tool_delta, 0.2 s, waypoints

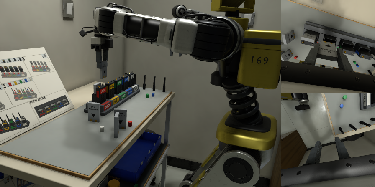R 189 140 1241, 0 100 0, -91 0 41, 36. L -162 178 1032, 0 100 0, 32 0 95, 44. Base. Camera 1180, 1 28 96, 100 -4 0

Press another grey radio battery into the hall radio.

R500500500 L496511521499501504490 B500500500
